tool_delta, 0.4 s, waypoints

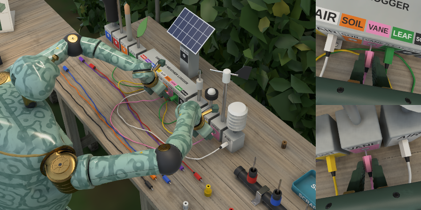R 146 1396 1227, 39 88 27, 58 -1 -81, 15. L -22 1397 1462, 39 88 27, 59 -1 -81, 15. Base. Camera 2279, -2 71 71, 100 3 0

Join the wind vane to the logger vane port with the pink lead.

R507500504500500500485 L508500504500500500485 B500500500
